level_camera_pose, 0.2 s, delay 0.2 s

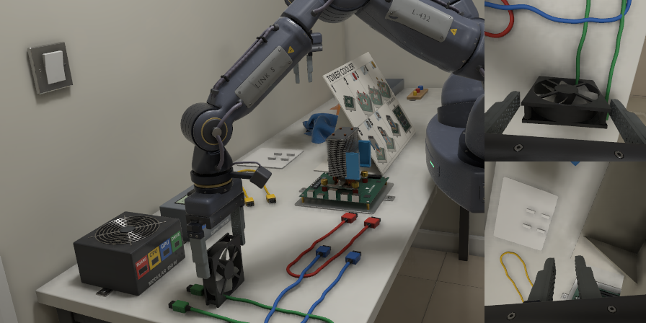R 149 258 1514, 0 100 0, 100 0 -6, 24. L -77 424 821, 0 100 0, -48 0 -88, 110. Base. Camera 500, -3 31 95, 100 10 0
R537565628500600500600500494024 L481606455500600500452500412110 B500500500

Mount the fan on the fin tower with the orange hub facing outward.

L481606455500600500452500412089
